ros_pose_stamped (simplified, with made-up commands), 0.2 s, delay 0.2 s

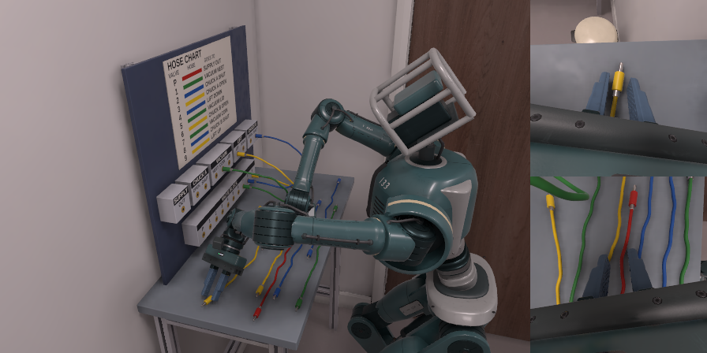R 392 -54 875, 21 -65 -73, -95 -32 0, 26. L 529 302 842, 19 66 -73, 96 -29 -1, 25. Base. Camera 69 1068 1618, 32 -84 -44, -94 -33 -5
right_pose: {position: {x: 0.3923, y: -0.0540, z: 0.8748}, orientation: {x: 0.755, y: -0.543, z: 0.297, w: 0.215}}
right_gripper: {position: 0.0256}
left_pose: {position: {x: 0.5292, y: 0.3020, z: 0.8417}, orientation: {x: -0.746, y: -0.553, z: -0.295, w: 0.224}}
left_gripper: {position: 0.0254}
base: {forward: 0.0000, left: 0.0000, turn_left: 0.000}

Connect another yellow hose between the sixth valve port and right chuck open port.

right_pose: {position: {x: 0.3923, y: -0.0540, z: 0.8749}, orientation: {x: 0.755, y: -0.543, z: 0.297, w: 0.215}}
left_pose: {position: {x: 0.5291, y: 0.3027, z: 0.8359}, orientation: {x: -0.747, y: -0.553, z: -0.295, w: 0.224}}
left_gripper: {position: 0.0004}
